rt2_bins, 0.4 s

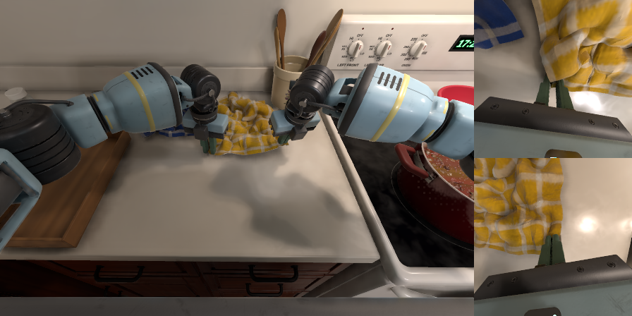R 595 -134 956, 29 8 -95, 24 -97 0, 1. L 585 83 928, 0 0 -100, -26 -97 0, 13. Base. Head 0 49. Camera 159 0 1372, 66 0 -75, 0 -100 0

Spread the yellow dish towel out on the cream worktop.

0 128 128 128 128 128 128 255 128 128 128 127 127 128 234 128 128 128 128 128
